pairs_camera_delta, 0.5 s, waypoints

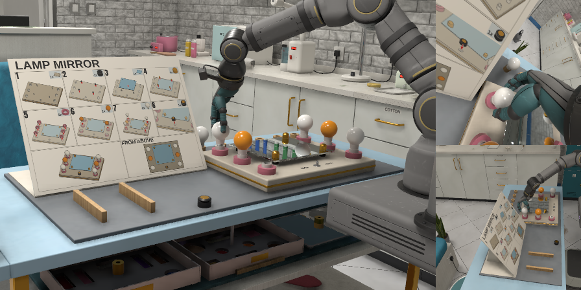R 6 -40 1360, 1 100 1, -23 0 97, 49, tips 13 9 104, 20 70 105, 5 70 105. Base. Camera 1234, 4 -97 -24

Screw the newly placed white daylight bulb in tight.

position x=-1 y=+0 z=-2 rotation rx=+8.0 ry=-67.8 rz=-11.0 grip=-1 thumb thumb_x=+0 thumb_y=+0 thumb_z=+0 index index_x=+0 index_y=+0 index_z=+0 middle middle_x=+0 middle_y=+0 middle_z=+0 | base forward=+0 left=+0 turn_left=+0.0
